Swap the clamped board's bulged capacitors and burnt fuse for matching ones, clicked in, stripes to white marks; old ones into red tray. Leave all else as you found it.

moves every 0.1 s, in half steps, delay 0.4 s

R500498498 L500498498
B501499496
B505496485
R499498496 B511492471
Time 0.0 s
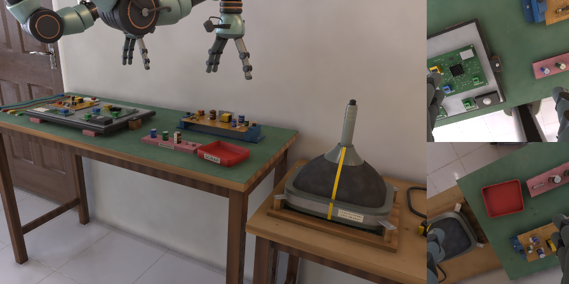C520 R510535488500600500437500578126t500425646i512574647m488574647e455497434 L432541564500600500563500422126t500575645i512426647m488426647e374508514

B516488457
L507498494 B521485444
B523482435
B525480429
B526479426
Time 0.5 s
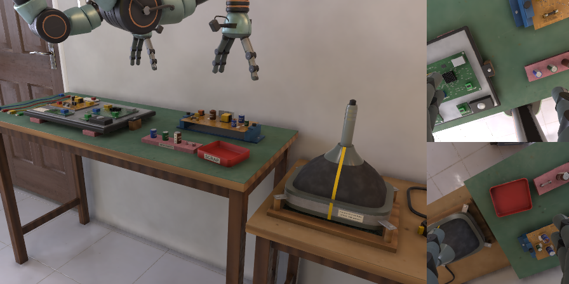C520 R516534480500600500441501581126t500425646i512574647m488574647e458496430 L442541560500600500559500419126t500575645i512426647m488426647e381507514

B526479427
B525480429
B523482434
B520485443
B516488456
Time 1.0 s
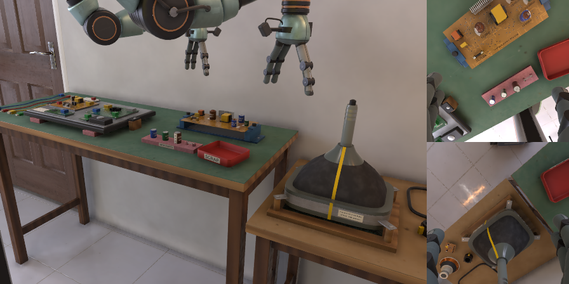C520 R544535441500600500463500593126t500425646i512574647m488574647e473496408 L492541537500600500536500407126t500575645i512426647m488426647e418508508

B511492469
B505496484
hold
hold
hold
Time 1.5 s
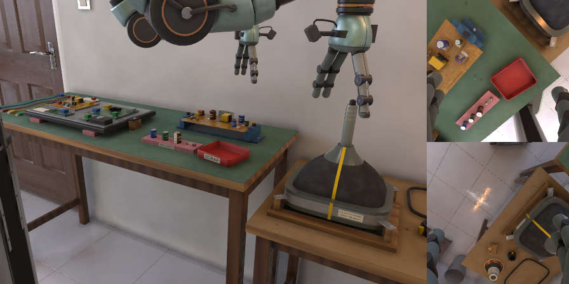C520 R558535403500600500483500599126t500425646i512574647m488574647e482497385 L527541508499600500516500401126t500575645i512426647m488426647e451508495

hold
hold
hold
hold
hold
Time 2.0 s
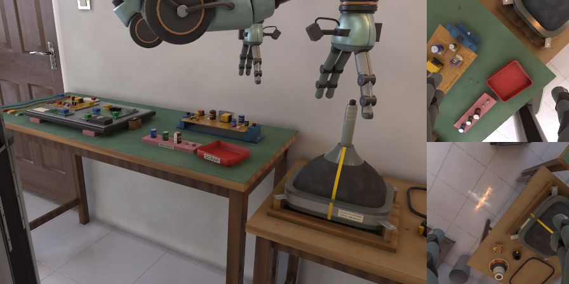C520 R557535401500600500485500599126t500425646i512574647m488574647e483497383 L528541506500600500515500401126t500575645i512426647m488426647e454508493

hold
hold
L488506509500506500500t500495500i500505500m500505500
L480512519500516500500t500488500i500512500m500512500
L470518529502536502500t500488500i500512500m500512500
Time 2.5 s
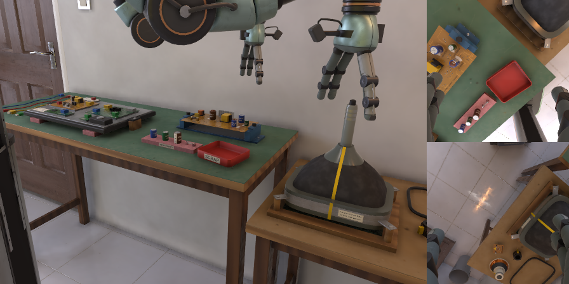C520 R558535401500600500485500599126t500425646i512574647m488574647e483496382 L529541506500600500515500401126t500575645i512426647m488426647e454508493

L465522535502558502500t500490500i500511500m500511500
L463524535502570502500t500493500i500511500m500511500
L464522533502574502500t500495500i500511500m500511500
L464522533502574502500t500495500i500511500m500511500
L466522532502574502500t500494500i500511500m500511500
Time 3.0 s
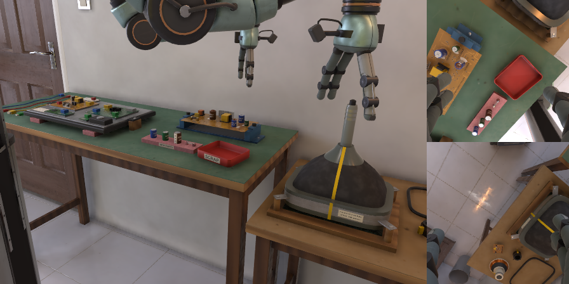C520 R558535401500600500485500599126t500425646i512574647m488574647e483496383 L525544511499600501496501400108t500563646i512438647m488438647e451509496

L466522532502576500500t500492500i500511500m500511500
L466520532504576499500t500492500i500511500m500511500
L464520533504574499500t500491500i500512500m500512500
L464522533504576499500t500491500i500512500m500512500
L466522530502574500500t500491500i500512500m500512500
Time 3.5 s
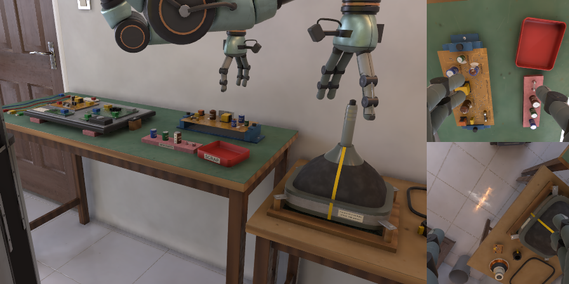C520 R558535401500600500485500599126t500425646i512574647m488574647e483496383 L516551520499600503434502424083t500554646i512454647m488454647e441511504

L466522530502576500500t500491500i500513500m500513500
L466520532502576498500t500489500i500506500m500506500
L466520532503574497500t500488500i500506500m500506500
L466520532503574497500t500487500
L466522532502576498500t500495499i500505499m500505499
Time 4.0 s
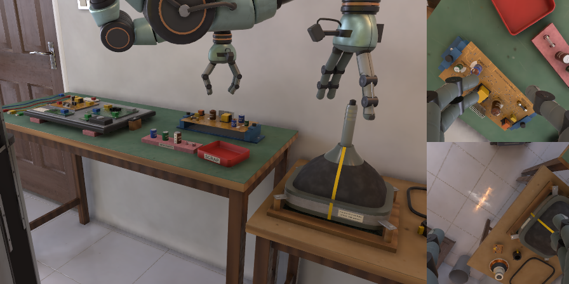C520 R558535401500600500485500599126t500425646i512574647m488574647e483496383 L507557529503600505402504483053t500541646i512471647m488471647e429511512

L464522533502576498500t500482494i500515495m500515495
L464522533501576496500t500494498i500503499m500503499
L464520533499576496500t500485495i500509497m500509497
L465520535500576498500t500504502i500493502m500493502
L465522535500574498500t500505503i500493502m500493502
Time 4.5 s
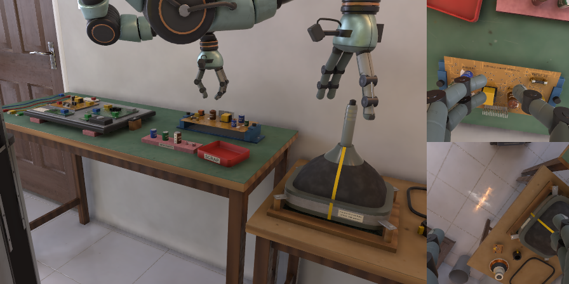C520 R558535401500600500485500599126t500425646i512574647m488574647e483496382 L499563538508600503413506549029t500526646i512480646m488480646e417507522

L467522534499566496500
L468520530500546498500
L473516525500524498500
L484508512500510500500
L493500504
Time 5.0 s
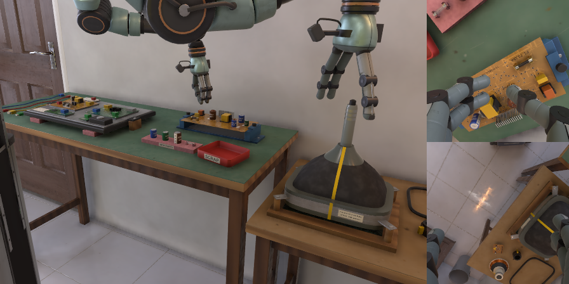C520 R558535401500600500485500599126t500425646i512574647m488574647e483496382 L490570547511599496463508593021t500520645i512481646m488481646e408499531

L499496496502500500500
hold
hold
hold
hold
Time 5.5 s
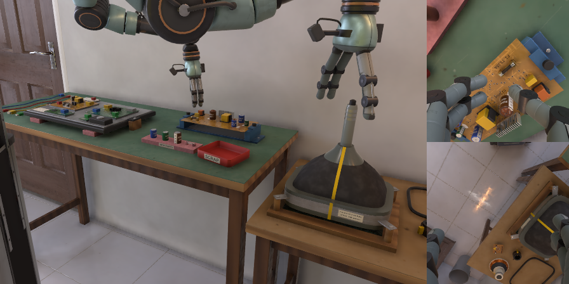C520 R558535401500600500485500599126t500425646i512574647m488574647e483496382 L486573552510599493480509598025t500522646i512479647m488479647e405496534

L495496497
L495496495
hold
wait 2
L497516503
L496538509500502500500
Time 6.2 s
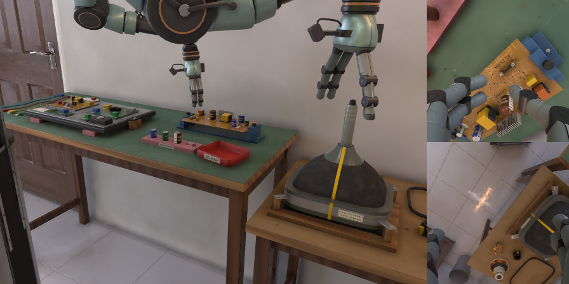C520 R558535401500600500485500599126t500425646i512574647m488574647e483496382 L486573552511599494480508598025t500522646i512479647m488479647e404496534

L496556511
L498560511500502500500
L497548505
L498528500
L498510498
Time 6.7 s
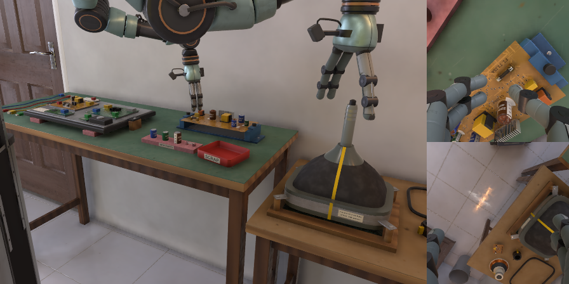C520 R558535401500600500485500599126t500425646i512574647m488574647e483496382 L485578553510599494480508598025t500522646i512479647m488479647e406498532

hold
L497504497t500502501
hold
Li500510500
Lt500497500i500523492
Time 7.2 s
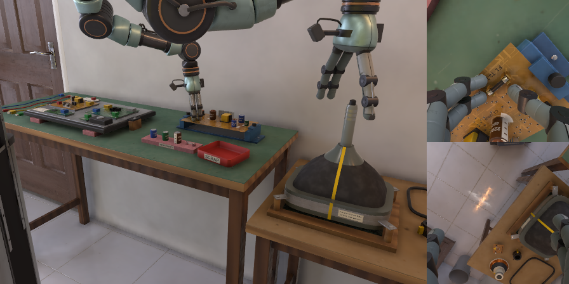C520 R558535401500600500485500599126t500425646i512574647m488574647e483496382 L485587554510599494481508598024t500521645i512479647m488479647e410503528

Lt500480496i500522492
hold
Li500515492
Lt500490497i500520489
Lt500491497i500522487
hold
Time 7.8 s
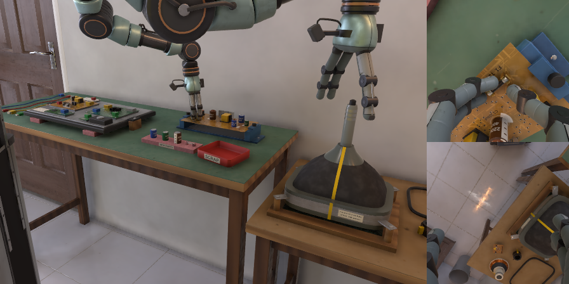C520 R558535401500600500485500599126t500425646i512574647m488574647e483496382 L485587554510599494481508598012t500516644i512494643m488479647e410503527

Li500520488
Lt500490495i500518490
hold
hold
L498492500
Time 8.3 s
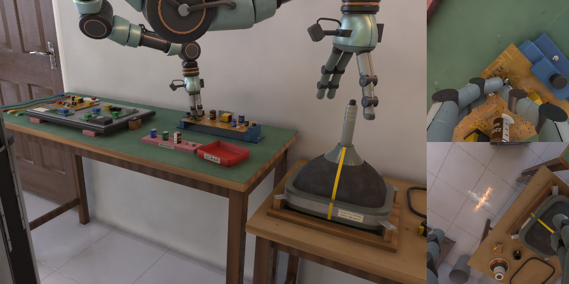C520 R558535401500600500485500599126t500425646i512574647m488574647e483496382 L485587554510599494481508598003t500509645i512498641m488479647e410503527

L500484498
L503476487
L511470469
L525474437502500500500
L529494409503500503500t500491496
L537504399503500505500
L540508398504500507500
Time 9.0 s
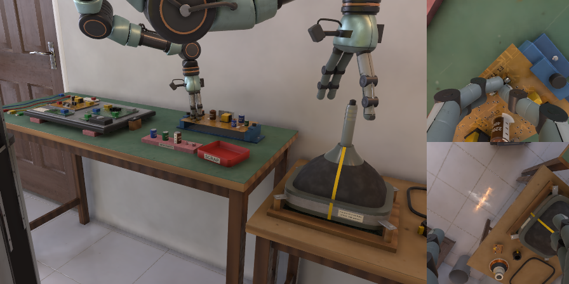C520 R558535401500600500485500599126t500425646i512574647m488574647e483496382 L485586554510599494481508598003t500509645i512498643m488479647e409502528

L541510400504500507500
L539510399503500505500
L535508402503498505500
L535508400503498505500
L537508401503500505500
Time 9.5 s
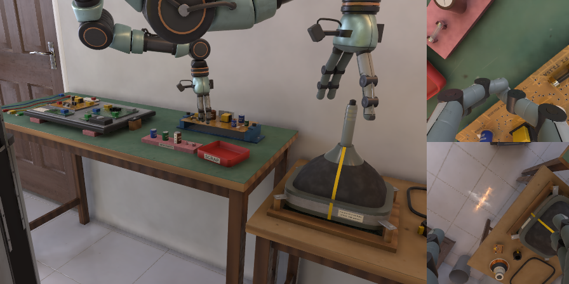C520 R558535401500600500485500599126t500425646i512574647m488574647e483496382 L494584533507600496480505598000t500506643i512503640m488479647e414511515

L534508408503500505500
L529504428
L517502449
L507500476
hold
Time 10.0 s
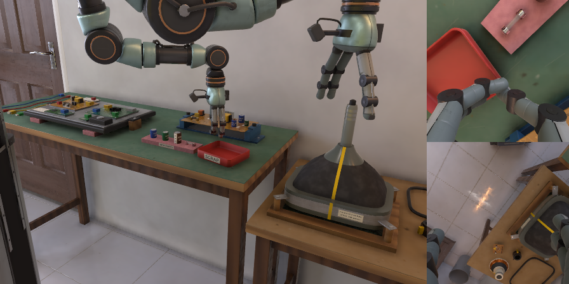C520 R558535401500600500485500599126t500425646i512574647m488574647e483496383 L504587507501600499480501598000t500506643i512503640m488479647e425519492

hold
hold
hold
hold
L498500500
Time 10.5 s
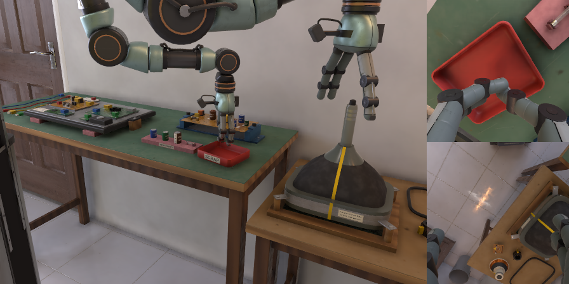C520 R558535401500600500485500599126t500425646i512574647m488574647e483496383 L508588495500600500479500598000t500506643i512503640m488479647e430519483

hold
L498498500
hold
hold
hold
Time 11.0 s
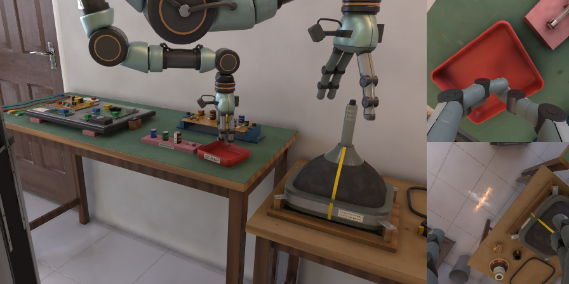C520 R558535401500600500485500599126t500425646i512574647m488574647e483496383 L508588496500600500479500598000t500506643i512503640m488479647e430519483

L497484505t500516502i500476507
L492472518i500475507
L478474548500500498500
L464482578497500497500
L459486598497502495500i500496501
L458488602497502495500
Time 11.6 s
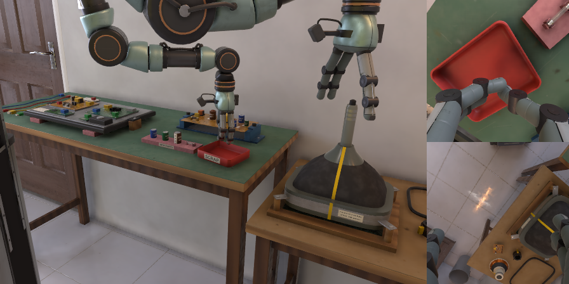C520 R558535401500600500485500599126t500425646i512574647m488574647e483496383 L508586497500600500479500598007t500512644i512496642m488479647e430519483

L458490602497500495500
L457490600496500493500
L457488600496500493500
L457488600497500495500
L459488600497500495500
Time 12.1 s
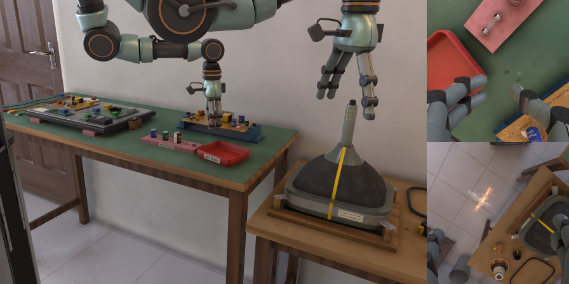C520 R558535401500600500485500599126t500425646i512574647m488574647e483496382 L499583519504600498480503598026t500522645i512479647m488479647e421517502

L461488591497500495500
L469490571
L478494546
L489496523
hold
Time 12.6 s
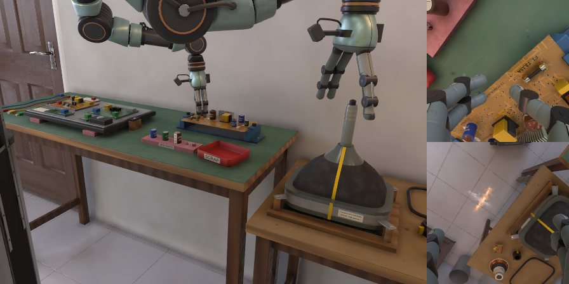C520 R558535401500600500485500599126t500425646i512574647m488574647e483496382 L489580546509599494481508598026t500522645i512479647m488479647e410505525

hold
hold
hold
hold
L497496497
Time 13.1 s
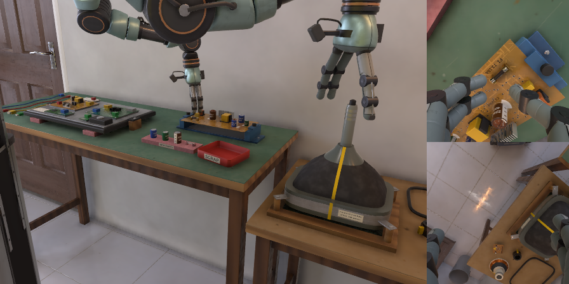C520 R558535401500600500485500599126t500425646i512574647m488574647e483496382 L486579555510599494481508598026t500522645i512479647m488479647e408499531

hold
L497496497
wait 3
L498508498
L500520498
L499526496
L497526497
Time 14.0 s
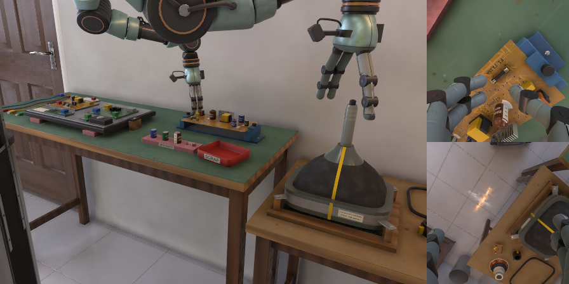C520 R558535401500600500485500599126t500425646i512574647m488574647e483496382 L485579554510599494481508598026t500522645i512479647m488479647e407499531

L497522497
L500514498
L500506498
hold
hold
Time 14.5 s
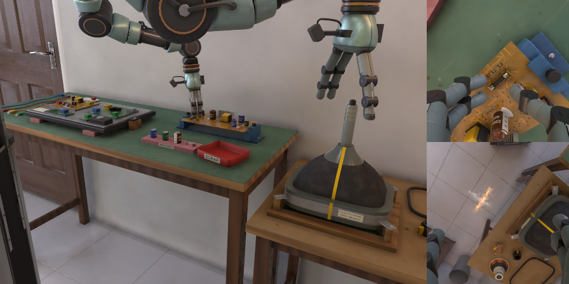C520 R558535401500600500485500599126t500425646i512574647m488574647e483496382 L485585554510599493481508598026t500522645i512479647m488479647e409502529

L497500497500500498500
hold
hold
Li500508500
Lt500497500i500524492
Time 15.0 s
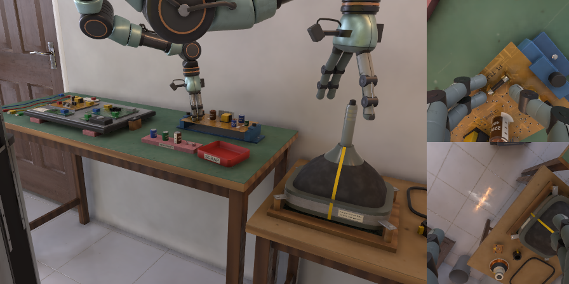C520 R558535401500600500485500599126t500425646i512574647m488574647e483496382 L486587554510599494481508598026t500522645i512479647m488479647e410503528

Lt500478496
hold
Li500514493
Li500518489
Li500522487
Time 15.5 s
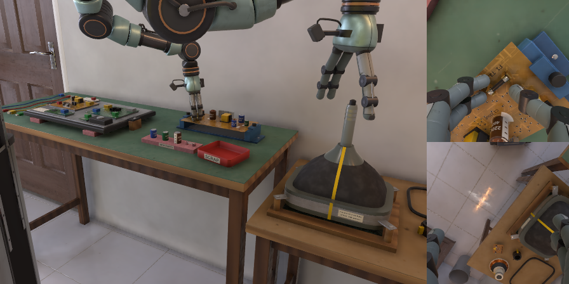C520 R558535401500600500485500599126t500425646i512574647m488574647e483496382 L486587554511599494481508598022t500522645i512487646m488479647e410503528

Li500520487
Lt500491496i500519488
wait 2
Lt500508500i500496502
Lt500513499i500486504
Lt500516499i500477506
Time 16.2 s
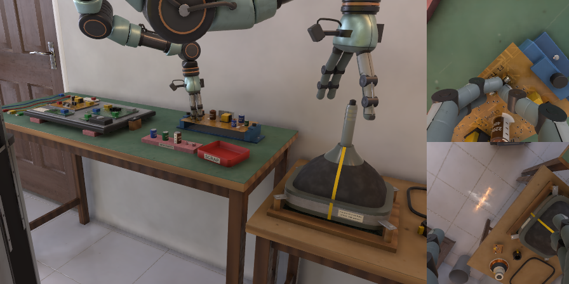C520 R558535401500600500485500599126t500425646i512574647m488574647e483496382 L485587554511599494481508598003t500508645i512497642m488479647e410503528

Lt500507500i500472506
Lt500497501i500493502
Lt500492501i500507499
Lt500493501i500513498
Li500510498
Lt500498500
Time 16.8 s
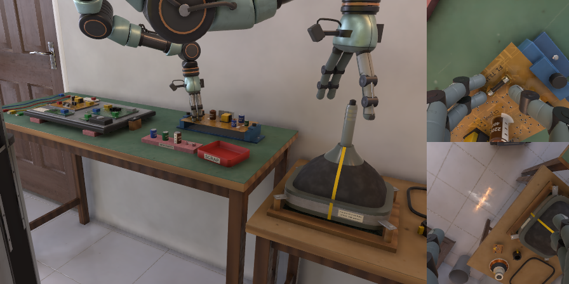C520 R558535401500600500485500599126t500425646i512574647m488574647e483496382 L485587554511599494481508598028t500521644i512474648m488479647e410503528

Lt500499500
hold
hold
Lt500494500i500511497
Lt500481493
hold
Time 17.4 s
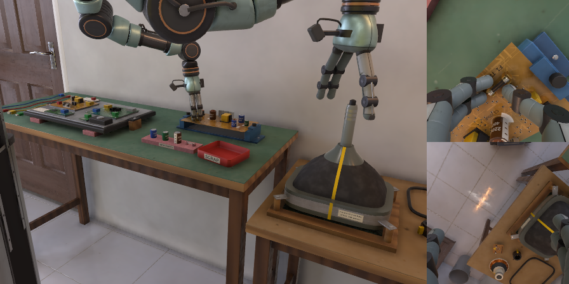C520 R558535401500600500485500599126t500425646i512574647m488574647e483496382 L485587554511599494481508598013t500513645i512486646m488479647e410503528

Li500507498
Li500513496
Li500518493
Li500523490
Li500526486
Li500527483
hold
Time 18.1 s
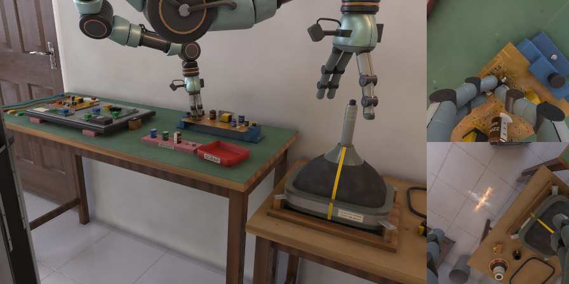C520 R558535401500600500485500599126t500425646i512574647m488574647e483496382 L485587555511599494481508598002t500505644i512492645m488479647e410503528

hold
L498498500
L498496500
L498494500i500499500
L498492500
L498492498i500500499
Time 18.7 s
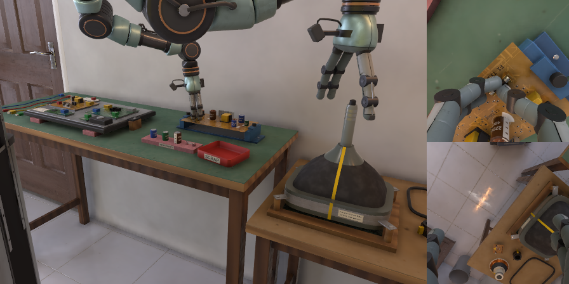C520 R558535401500600500485500599126t500425646i512574647m488574647e483496382 L486587554511599494481508598002t500507644i512497644m488479647e410503528

L499494496i500504497
Li500507496
Li500511495
Lt500509504i500499499
Lt500523505i500492500
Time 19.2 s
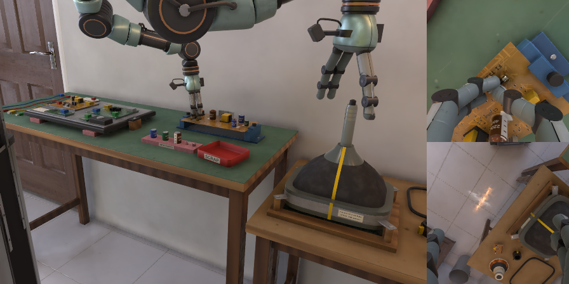C520 R558535401500600500485500599126t500425646i512574647m488574647e483496382 L485586555511599494481508598000t500501642i512494644m488479647e409502528

Lt500533505i500486500
Lt500523503i500489502
Lt500499500i500497502
Lt500487499i500503502
Lt500486498
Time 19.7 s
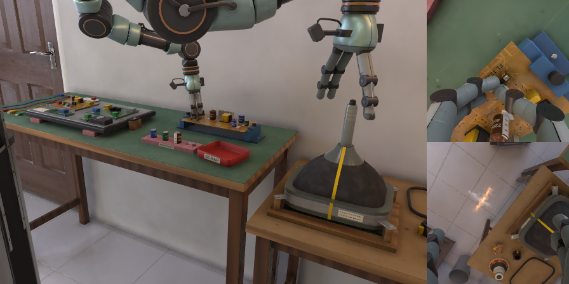C520 R558535401500600500485500599126t500425646i512574647m488574647e483496382 L486585554511599494481508598006t500509645i512493643m488479647e409502528

Li500503501
Lt500496499
hold
hold
hold
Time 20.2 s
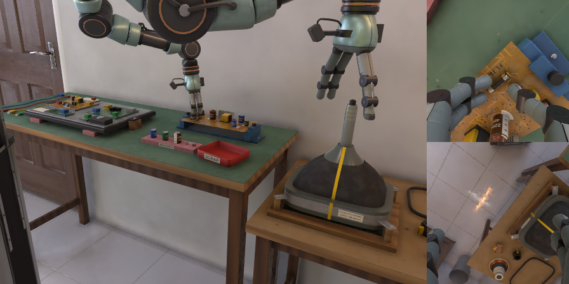C520 R558535401500600500485500599126t500425646i512574647m488574647e483496382 L486586554511599494481508598019t500518647i512485646m488479647e409502528

L498502498
L498506498
L499508496
L500506498
L497508497
L497510497
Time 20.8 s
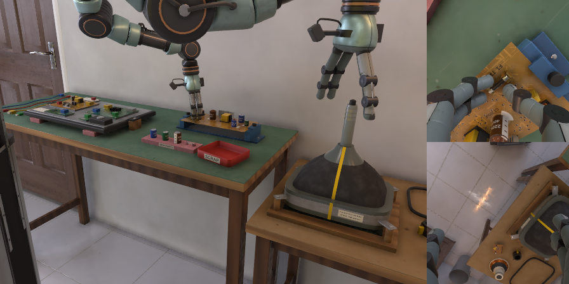C520 R558535401500600500485500599126t500425646i512574647m488574647e483496382 L485586554511599494481508598014t500514646i512487647m488479647e409502528

Lt500502502
Lt500503502
L499510494t500504503
Lt500506503
Lt500505503i500509498
Lt500489497i500512495
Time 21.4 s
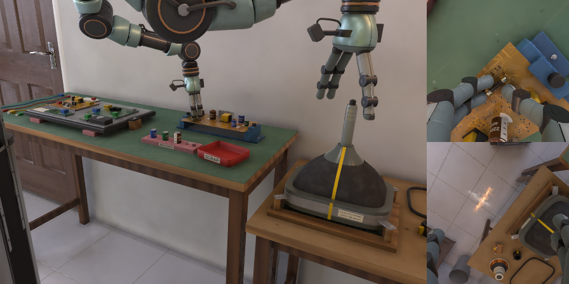C520 R558535401500600500485500599126t500425646i512574647m488574647e483496382 L485587555511599495481507598012t500513645i512487647m488479647e410503528

Lt500484495
Li500515492
Li500520488
Li500524486
Li500523486
Li500522487
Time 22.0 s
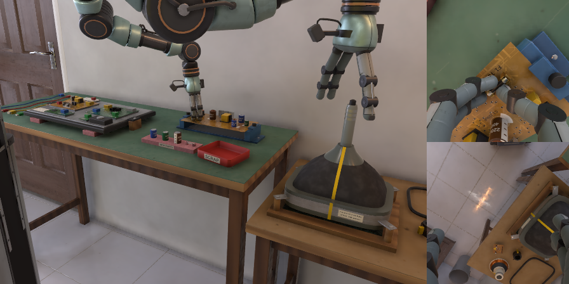C520 R558535401500600500485500599126t500425646i512574647m488574647e483496382 L486587555511599495481507598003t500506644i512491645m488479647e411503527

hold
Li500521488
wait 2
L497502497
L497496497
L497492497
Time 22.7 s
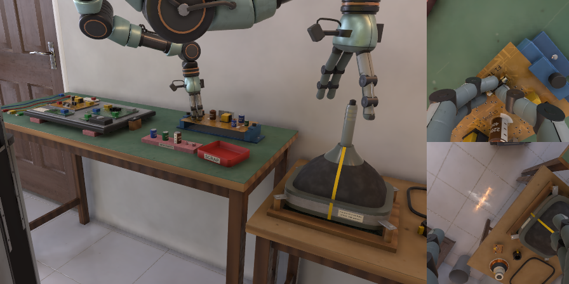C520 R558535401500600500485500599126t500425646i512574647m488574647e483496382 L485587555511599494481508598003t500506644i512492644m488479647e410503527

L497486497i499519489
L497480497t500488495i499516491
L500476498t500486494i499515491
L499470496i498516490
L497474497t500490496i500517489
L497486497
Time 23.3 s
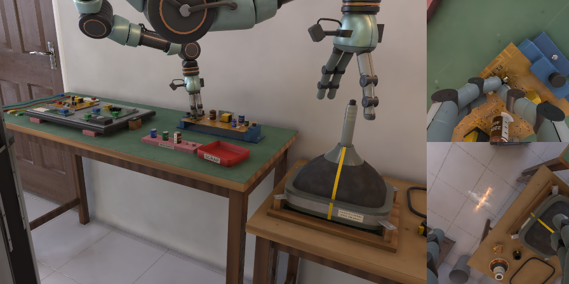C520 R558535401500600500485500599126t500425646i512574647m488574647e483496382 L485586554511599494481508598002t500507645i512496643m488479647e409502528

hold
Li500516490
hold
L498496498500502500500
L497494497503504503500
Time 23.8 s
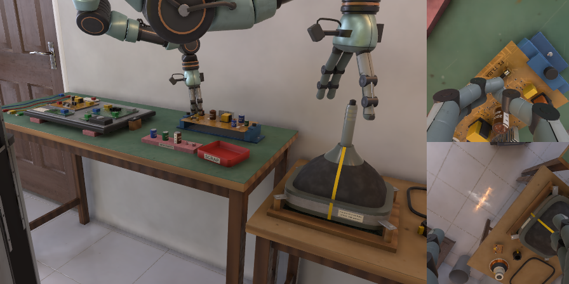C520 R558535401500600500485500599126t500425646i512574647m488574647e483496382 L485581554511599494481508598000t500501644i512499641m488479647e408500530

L500490498505508505500
L501486496506514509500
L500484498509518512500
L500486498509514512500
L499490496506510509500
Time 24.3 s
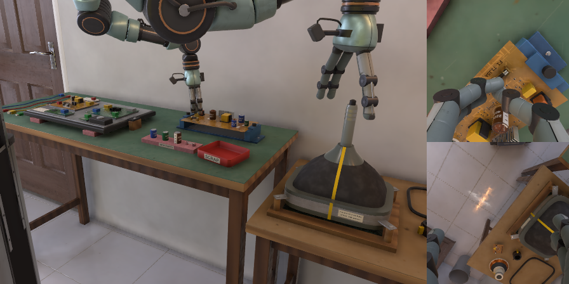C520 R558535401500600500485500599126t500425646i512574647m488574647e483496382 L485581554509599495483507598000t500501644i512499641m488479647e408500530

L497494497503506503500
L498494498
hold
hold
Lt500492496
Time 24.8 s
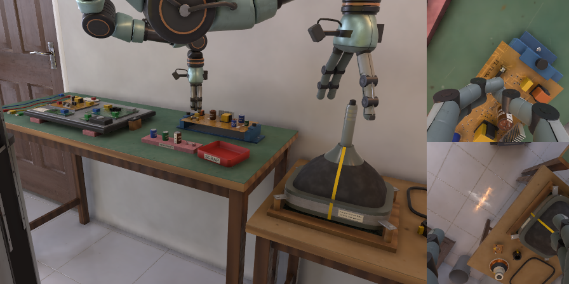C520 R558535401500600500485500599126t500425646i512574647m488574647e483496382 L486578554500600500494500600000t500501644i512499641m488479647e412502528

Lt500503501i500504498m500492502
Lt500530509i500477510m500475505
Lt500555507i500448511m500463503
Lt500566500i500432505m500456498
Lt500549493i500446496m500468495
hold
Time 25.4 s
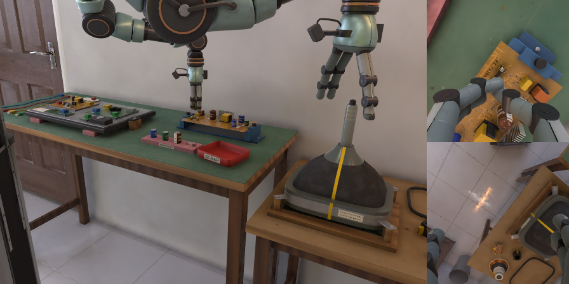C520 R558535401500600500485500599126t500425646i512574647m488574647e483496382 L485578554500600500495500600000t500502644i512499641m488478647e412502529

Lt500509496
Lt500502499i500497498
Lt500496500i500503500m500504500
Lt500495500i500505500m500505500
L497498497500502500500i500504500m500505500
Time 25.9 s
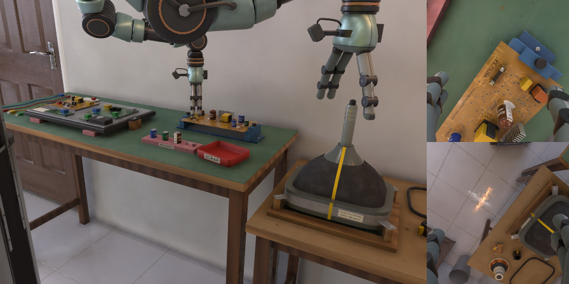C520 R558535401500600500485500599126t500425646i512574647m488574647e483496382 L485578554500600500495500600126t500573647i512429648m488428647e412502529

L497498497500506500500t500496499i500504499m500504499
L497498497500506500500i500504500m500504500
L498498498500508500500t500497500i500504500m500505500
L498498498500510500500t500497500i500505500m500505500
L500498498500510500500t500497500m500505500
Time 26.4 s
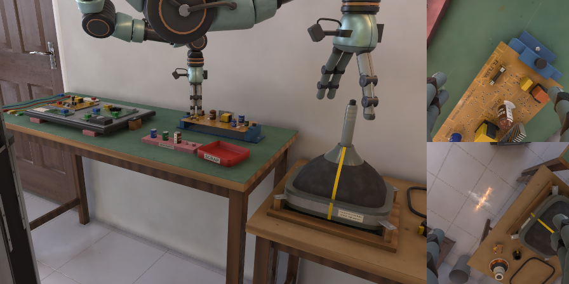C520 R558535401500600500485500599126t500425646i512574647m488574647e483496382 L485578554500600500496500600121t500570646i512431647m488432647e412502529

L497498497500512500500t500497500i500504500m500505500
L497498497500512500500t500497500i500504500m500505500
L498498498500512500500t500497500i500504500m500505500
L498498498502512500500t500496500i500504500m500505500
L498498498502512500500t500496500i500504500m500505500
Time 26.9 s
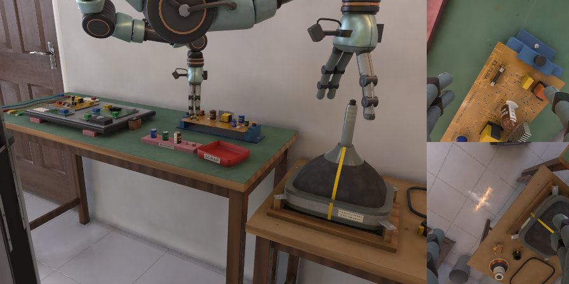C520 R558535401500600500485500599126t500425646i512574647m488574647e483496382 L485578554500600500504500600109t500565646i512438647m488439647e412502528

L497498497500512500500t500496500i500504500m500505500
L498496498500512500500t500497500i500504500m500505500
L498496498500512500500t500496500i500504500m500505500
L498498498500512500500t500496500i500505500m500505500
L497498497500512500500t500496500i500505500m500505500
